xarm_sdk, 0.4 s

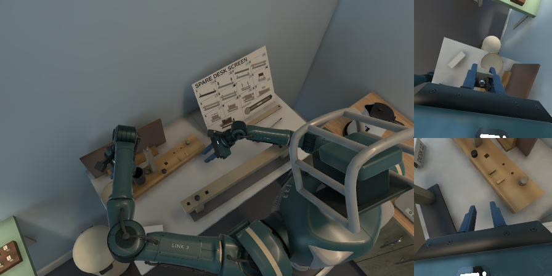R 503 61 78, 21 61 -76, 95 -33 0, 32. L 504 427 305, -5 42 -91, 99 11 0, 27. Base. Camera 17 389 1220, 42 -29 -86, -56 -83 0
right.set_servo_cartesian([503.0, 61.4, 78.2, -179.9, -40.4, 70.9])
right.set_gripper_position(244)
left.set_servo_cartesian([504.4, 426.8, 305.5, -180.0, -25.0, 96.3])
left.set_gripper_position(206)
base.move(0.0, 0.0, 0.0)

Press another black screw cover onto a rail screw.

right.set_servo_cartesian([503.1, 61.4, 78.2, -179.9, -40.4, 70.9])
left.set_servo_cartesian([504.7, 426.5, 305.4, -180.0, -25.0, 96.3])
left.set_gripper_position(11)
base.move(1.8, 64.4, 0.0)
